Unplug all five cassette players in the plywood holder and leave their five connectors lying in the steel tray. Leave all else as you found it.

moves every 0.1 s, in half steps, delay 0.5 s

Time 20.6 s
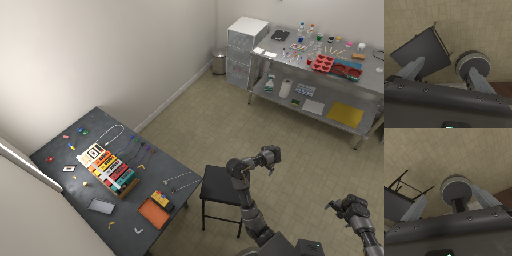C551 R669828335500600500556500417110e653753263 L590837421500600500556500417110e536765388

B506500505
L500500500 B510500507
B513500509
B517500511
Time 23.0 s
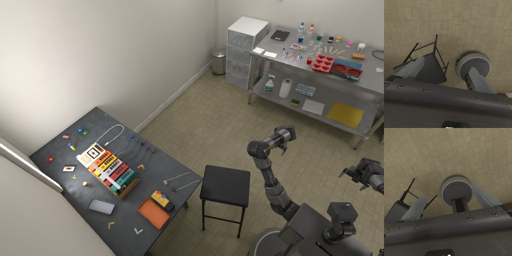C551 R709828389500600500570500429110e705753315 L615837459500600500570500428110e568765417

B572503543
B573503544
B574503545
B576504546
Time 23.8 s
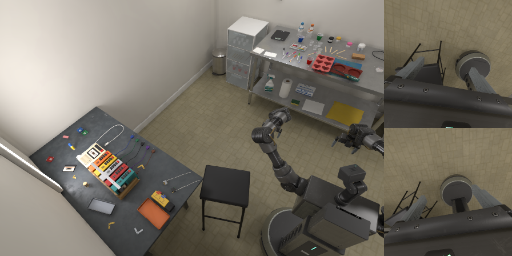C551 R721828450500600500585500448110e736753377 L613837495500600500585500448110e578765442

B578504546
B578504546
B580504548
B579504547
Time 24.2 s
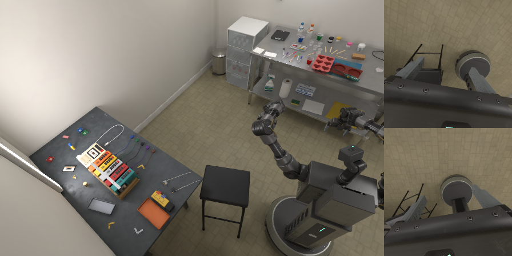C551 R722828485500600500592500461110e746753415 L608837514500600500592500460110e581765457

B578504546
B578504546
B578504546
B577503545
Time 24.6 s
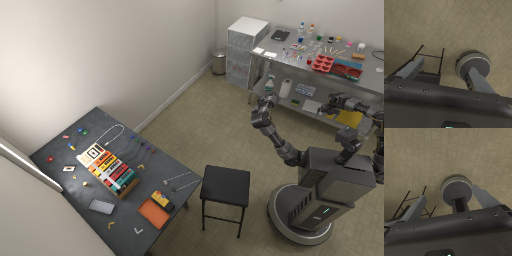C551 R717828520500600500597500474110e751753455 L600837532500600500596500474110e582765472

B576503544
L499500498 B574503544
B573503544
B572503542
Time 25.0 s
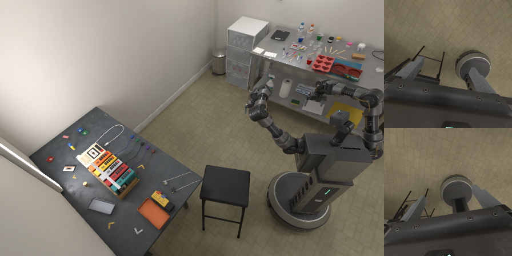C551 R707828554500600500599500488110e750753495 L590837550500600500599500488110e580765488

B570503541
B568503540
B566502539
B564502537
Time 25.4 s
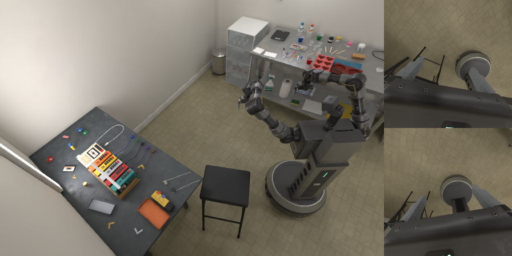C551 R694828586500600500600500502110e744753533 L578837566500600500600500501110e577765502

B563502537
B560502536
B559502535
L500500500 B555502533
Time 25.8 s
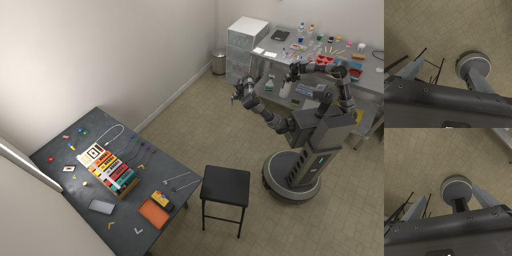C551 R677828613500600500599500515110e734753567 L565837579500600500599500514110e572765515

B553502531
B550501529
B548501527
B545501526
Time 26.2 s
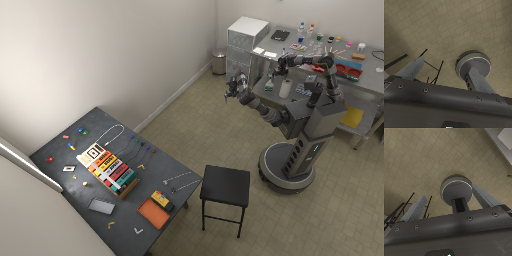C551 R659828636500600500597500526110e721753596 L552837589500600500597500525110e566765527

B541501525
B539501523
B536501522
B532501519
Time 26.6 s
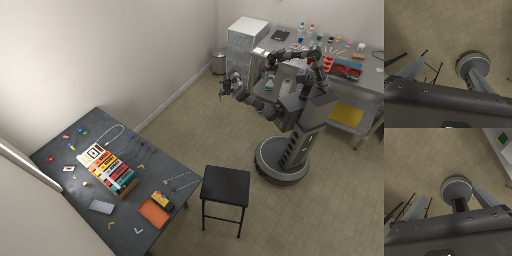C551 R642828653500600500594500535110e708753620 L540837596500600500594500534110e560765536

B529501516
R504498498 L502498499 B526500514
B522500512
B519500511
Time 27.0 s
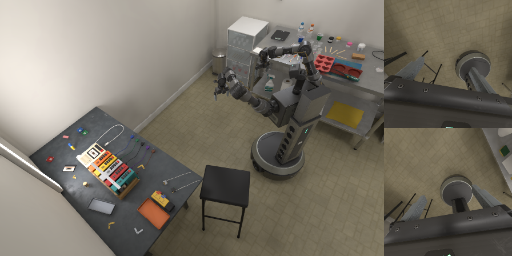C551 R628828666500600500591500542110e696753637 L530837601500600500591500541110e554765542

B516500511
B512500509
B508500506
B505500504
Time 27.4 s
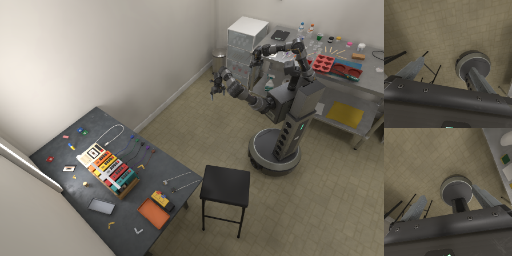C551 R617828674500600500588500547110e687753649 L523837604500600500589500546110e550765547

B503500503
B503500505
B507500509
B512500513
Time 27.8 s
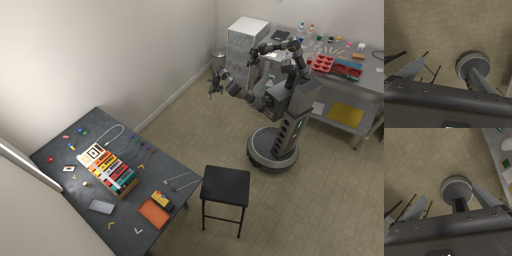C551 R611828678500600500587500549110e682753656 L519837606500600500587500549110e548765549

B517500516
B521501520
R498500501 B526501525
B531501528
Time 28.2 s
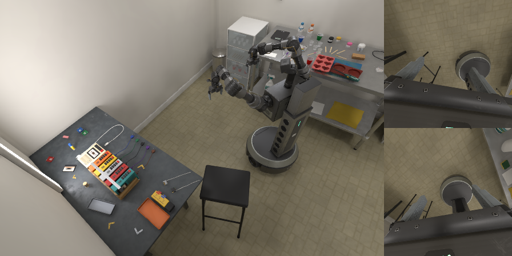C551 R610828679500600500587500550110e680753657 L518837606500600500587500549110e547765550

B534501530
B539501537
L500500500 B543502542
R499500498 L499500498 B547502546
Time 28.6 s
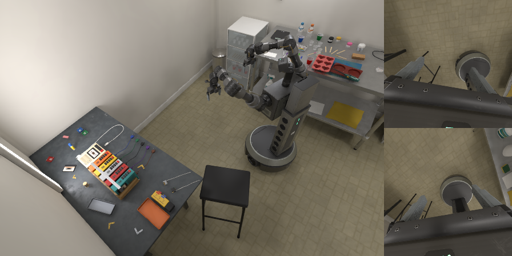C551 R602828681500600500584500554110e673753663 L514837604500600500584500554110e546765549

R497502499 B550502548
B555503552
B557503557
B561503560
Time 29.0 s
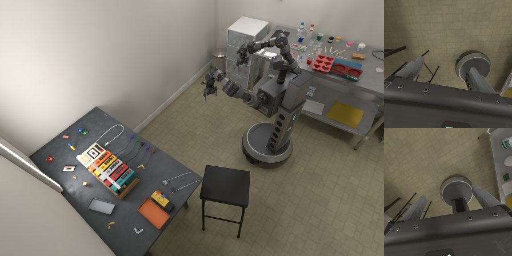C551 R585828686500600500579500562110e658753674 L505837600500600500579500562110e542765549

B563504561
L501500497 B567504566
B569504567
B570505568
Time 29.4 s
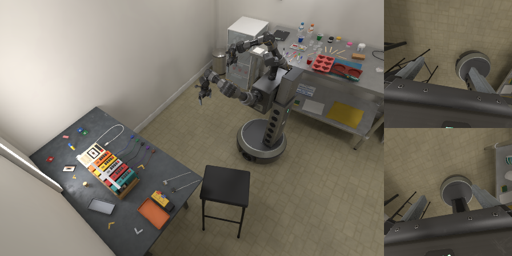C551 R560828689500600500569500573110e634753689 L493837593500600500569500572110e538765548

B573505573
B573505571
R501498497 B576506573
B577506576
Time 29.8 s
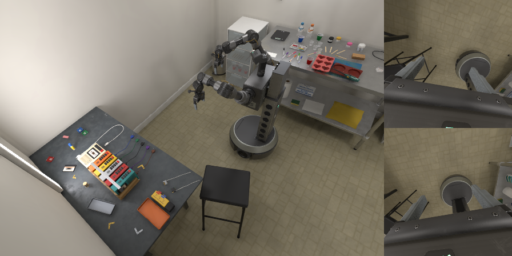C551 R528828688500600500554500584110e600753701 L480837581500600500555500584110e532765545

B576506573
B577506574
B577506574
B579506575
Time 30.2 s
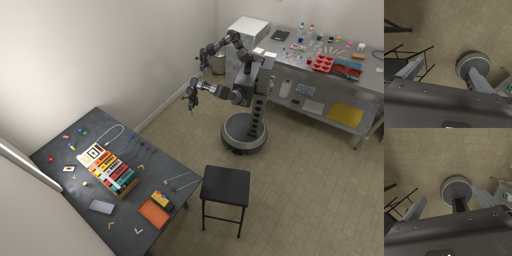C551 R492828680500600500536500593110e560753708 L467837566500600500536500593110e526765541

B578506574
B576506573
B576506572
B574505569
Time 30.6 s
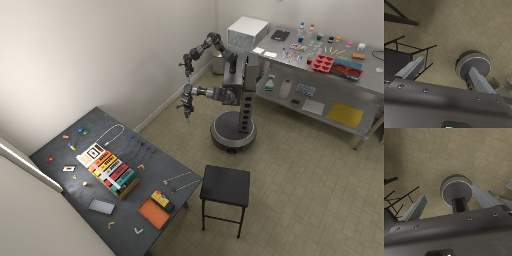C551 R456828663500600500514500599110e517753705 L458837546500600500514500599110e521765535

B572505567
B572505567
B568504564
B567504562
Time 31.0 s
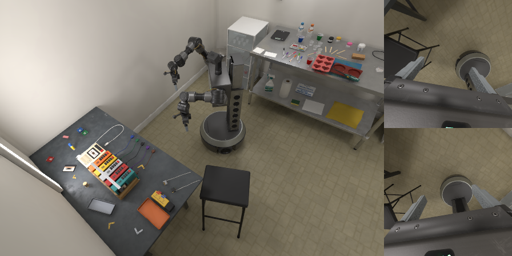C551 R425828638500600500491500600110e474753693 L453837525500600500491500600110e517765528

B564504560
B561503557
B557503552
L501498502 B555503551
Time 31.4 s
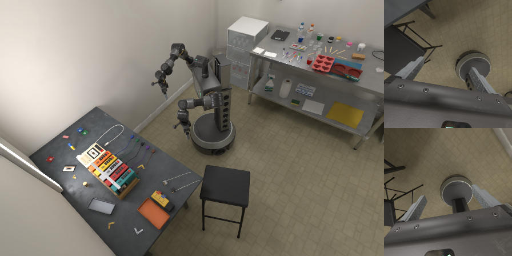C551 R401828609500600500470500595110e438753673 L453837504500600500471500596110e515765521

B551502548
B548502544
B544502540
B540501537
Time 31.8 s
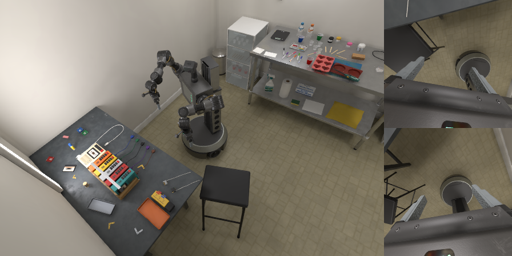C551 R386828580500600500453500588110e410753650 L456837486500600500453500588110e514765514

R501500502 B535501532
B532501529
B527501525
L498500501 B523500519
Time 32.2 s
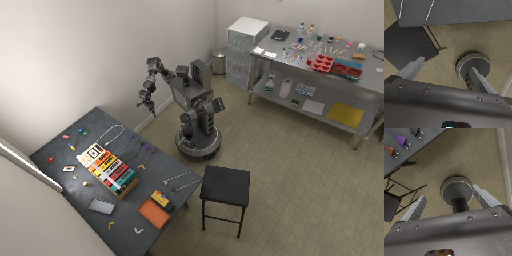C551 R378828555500600500440500580110e391753627 L461837473500600500441500580110e514765509

R499498503 B518500515
B513500512
B508500510
hold
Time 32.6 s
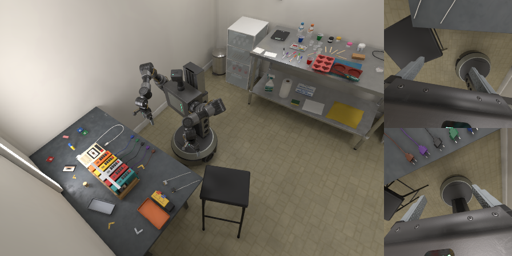C551 R375828536500600500432500573110e380753610 L466837464500600500432500574110e515765505

hold
hold
hold
hold
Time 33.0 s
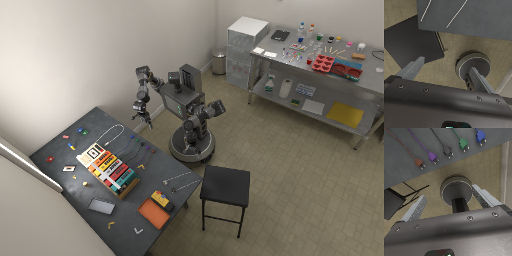C551 R372828527500600500429500570110e375753601 L468837459500600500429500570110e514765502

hold
hold
hold
hold
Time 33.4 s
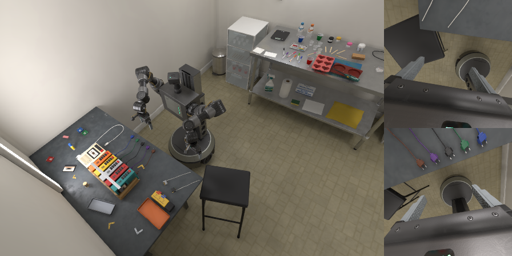C551 R373828526500600500428500569110e374753600 L468837458500600500428500570110e514765502

hold
R500498500 L500498500
R500492500e500492500 L500492500e500492500
R500484500e500484500 L500484500e500484500
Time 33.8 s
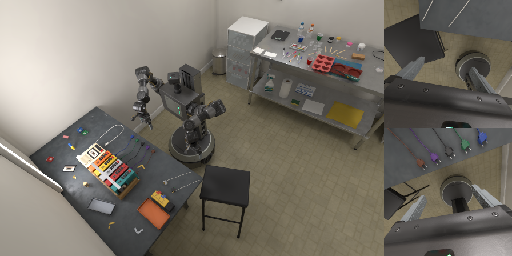C551 R373828526500600500428500569110e374753600 L469837458500600500428500570110e515765502

R500476500e500476500 L500476500e500476500
R501472502e500470500 L501470502e500470500
R501464502e500462500 L500464500e500464500
R498456501e500458500 L498456501e500458500
R498450501e501454502 L498450501e498454501
R500444500e503452501 L501444502e497450503
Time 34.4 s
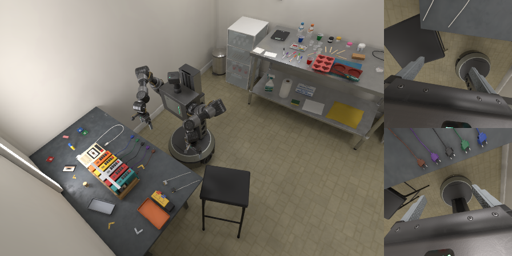C551 R373826526500600500428500569110e374751600 L469836458500600500428500570110e514764503

R501444502e503452501 L501444502e497448503
R500450500e501454502 L501448502e499452503
R500454500e500456500 L500454500e498454501
R500456500e500456500 L500456500e500456500
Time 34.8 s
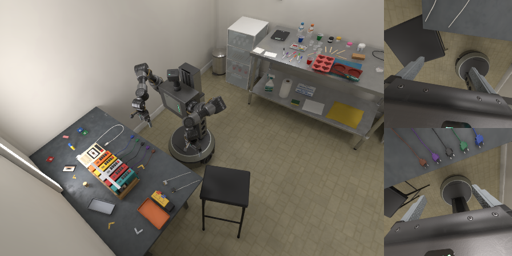C551 R373819526500600500428500569110e374745600 L469829458500600500428500570110e514757503

R500456500e500456500 L500456500e500456500
R498458501e500456500 L500458500e499456498
R500456500e500456500 L500456500e500456500
R500458500e499456498 L500458500e500456500
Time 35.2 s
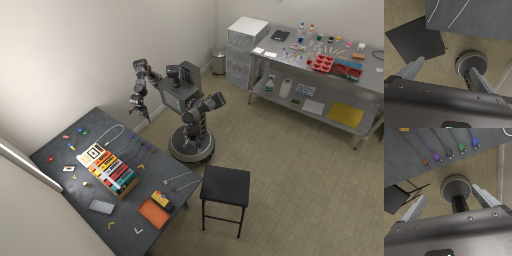C551 R373809526500600500428500569110e375735600 L469818459500600500428500570110e514747503

R500456500e500456500 L498454501e500456500
R500456500e500456500 L500456500e500456500
R500454500e500454500 L500456500e500456500
R500456500e500454500 L501456502e502456499
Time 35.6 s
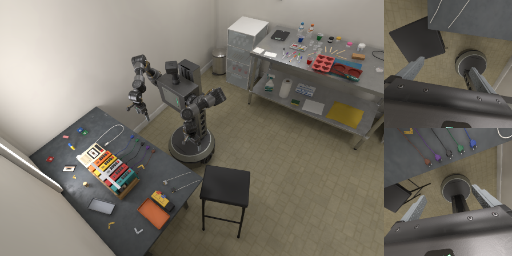C551 R373800526500600500428500569110e375727600 L469809458500600500428500570110e514738503

R500454500e500454500 L499454503e500454500
R499454503e500454500 L498454501e500454500
R501454502e498454501 L500454500e500454500
R498458501e498456501 L500456500e502456499
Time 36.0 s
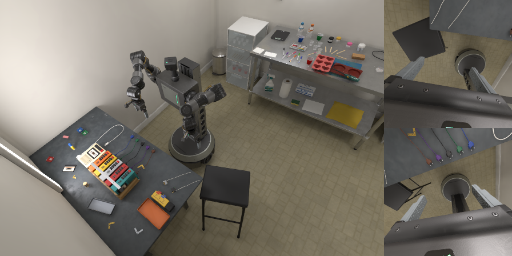C551 R373791526500600500428500569110e375718600 L469800458500600500428500570110e514729503

R500452500e500454500 L500452500e500454500
R500454500e500454500 L500454500e500454500
R500454500e500454500 L500454500e500454500
R498458501e500456500 L501456502e500456500
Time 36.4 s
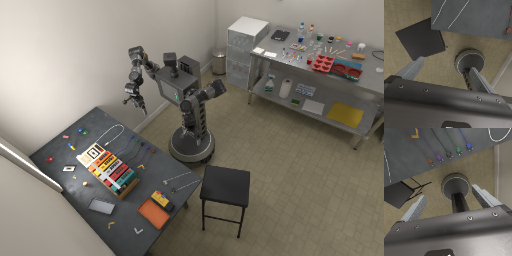C551 R373782526500600500428500569110e375709600 L469792459500600500428500570110e514720503

R500458500e500456500 L500456500e500458500
R500454500e500456500 L498454501e500454500
R500454500e500454500 L500454500e500454500
R501452502e500454500 L501454502e500454500
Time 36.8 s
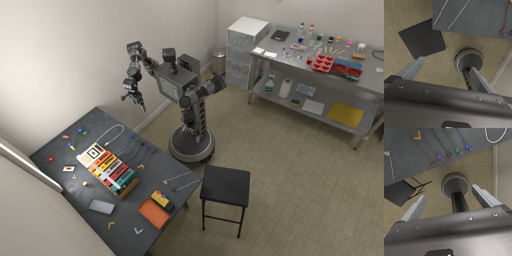C551 R373773526500600500428500569110e375700600 L469782458500600500428500570110e514711503

R501452502e500454500 L500452500e500454500
R500454500e500454500 L498454501e500456500
R498456501e500456500 L500456500e500456500
R498456501e500456500 L500456500e500456500
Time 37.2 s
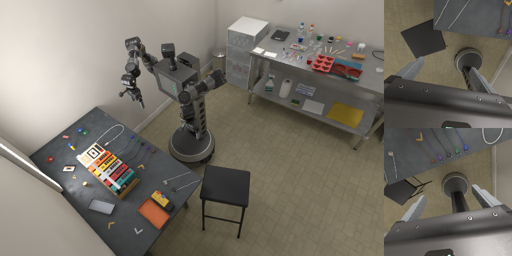C551 R373765526500600500428500569110e375691600 L469774458500600500428500570110e514702503

R500456500e500456500 L500456500e500456500
R500456500e500456500 L499454503e500456500
R500458500e500456500 L501456502e500456500
R501454502e500456500 L500456500e500456500
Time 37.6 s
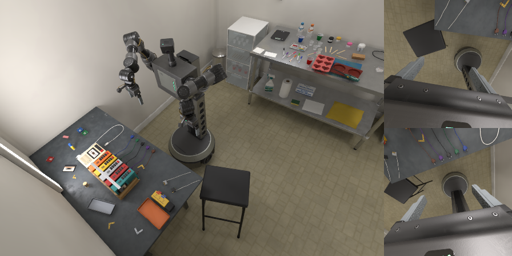C551 R373755526500600500428500569110e375682600 L469765458500600500428500570110e514693503

R501456502e500456500 L500456500e500456500
R500456500e500456500 L498456501e500456500
R498456501e500456500 L500456500e500456500
R498456501e500456500 L500456500e500456500
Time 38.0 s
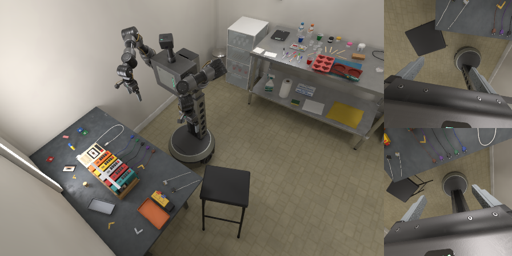C551 R373747526500600500428500569110e375673600 L469756458500600500428500570110e514685503

R500460500e497456499 L500460500e501458497
R500468500e497456497 L499466503e505462496
R500474500e497466497 L500476500e505470496
R501482502e497478499 L500482500e503480497
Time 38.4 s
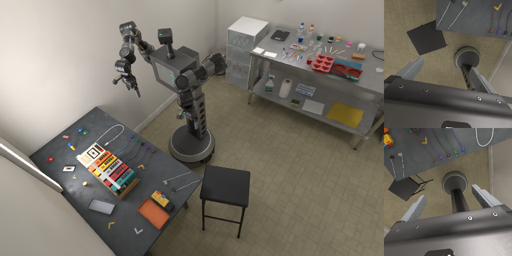C551 R373738526500600500428500569110e375665600 L469747458500600500428500570110e514676503

R501490502e500490500 L500490500e500490500
hold
hold
hold
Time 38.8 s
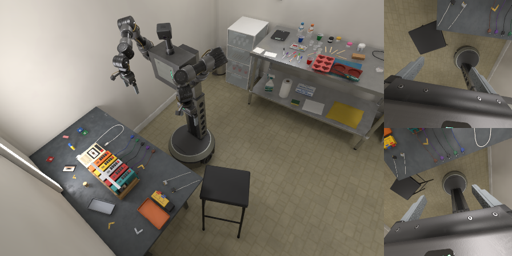C551 R373730526500600500428500569110e375656600 L469739459500600500428500570110e514668503

B505500504
R500498500 B514500511
B525500520
B535501529
